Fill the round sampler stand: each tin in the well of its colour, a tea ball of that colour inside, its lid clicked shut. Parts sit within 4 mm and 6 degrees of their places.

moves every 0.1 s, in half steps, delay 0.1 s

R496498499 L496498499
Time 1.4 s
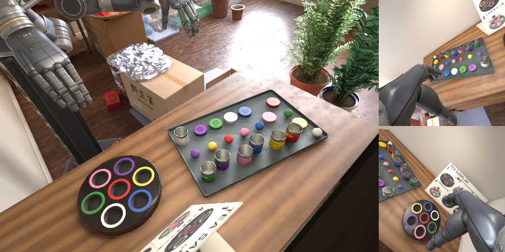C546 R430573355500600500577500436096t515488623i521606624m504606625r487607622l472604602e391571424 L487580440500600500423500564096t515512623i521394624m504394625r487393622l472396602e453578515

Re503510489
Re506528471
Re506540458
R498500499e505538455
R498488499e505526455
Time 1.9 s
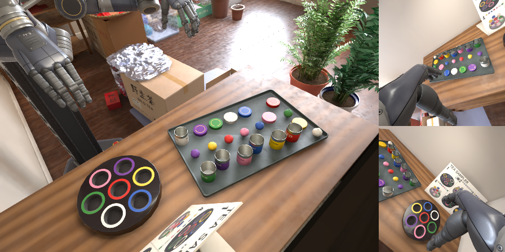C546 R430573355499600500577500436096t515488623i521606624m504606625r487607622l472604602e392576419 L487580440499600500423500564096t515512623i521394624m504394625r487393622l472396602e453578515

R496464501e509492462
R496436501
R496410501
R496398499
R495398497 L498498501
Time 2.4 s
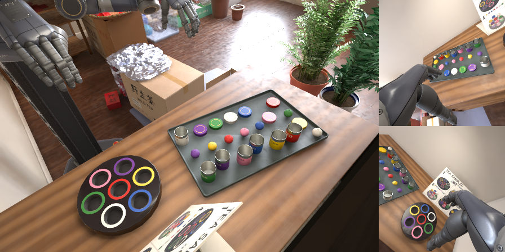C546 R430557355499600500577500436096t515488623i521606624m504606625r487607622l472604602e394571410 L487580440499600500423500564096t515512623i521394624m504394625r487393622l472396602e453578515

R496408499
R496430499
R496456501
R498480499
hold
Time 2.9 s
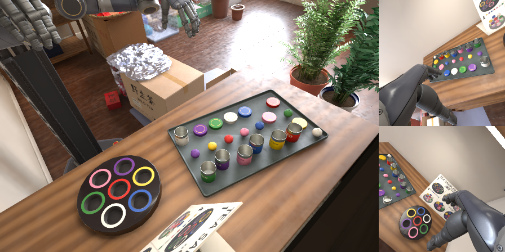C546 R430538355499600500577500436096t515488623i521606624m504606625r487607622l472604602e394552405 L487580440499600500423500564096t515512623i521394624m504394625r487393622l472396602e453578515

hold
hold
R496500501
hold
R494498502
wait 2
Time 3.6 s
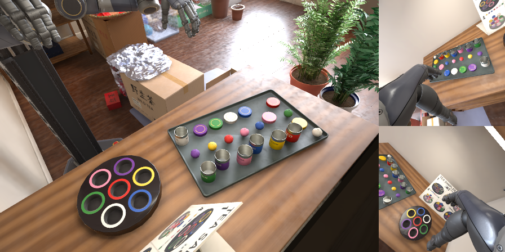C546 R430538355499600500577500436096t515488623i521606624m504606625r487607622l472604602e394552405 L487580440499600500423500564096t515512623i521394624m504394625r487393622l472396602e453578515

R496500499
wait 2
B503505496
B508514489
B513524480
B519533472
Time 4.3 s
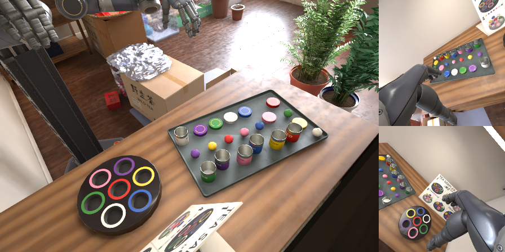C546 R429538354500600500576500435096t515488623i521606624m504606625r487607622l472604602e396552405 L489579439500600500424500565096t515512623i521394624m504394625r487393622l472396602e456578515

B524542466
B527548461
R499498502 B530552457
B532554454
B532554454
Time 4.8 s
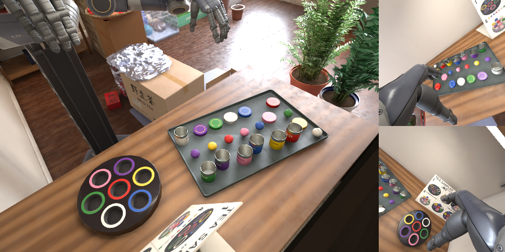C546 R442538352499600500566500425096t515488623i521606624m504606625r487607622l472604602e415552406 L513580427499600500434500575096t515512623i521394624m504394625r487393622l472396602e489578507

B531553456
B529550459
B526544463
B521536469
B516528476
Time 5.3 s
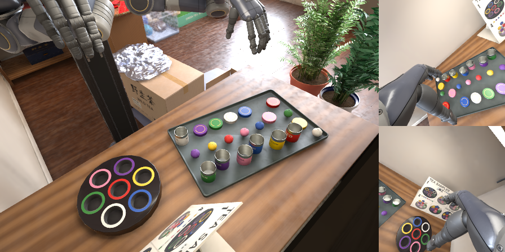C546 R456538346499600500553500415096t515488623i521606624m504606625r487607622l472604602e437552404 L538580409499600500447499585096t515512623i521394624m504394625r487393622l472396602e527578491

B510519484
B504509493
hold
hold
hold
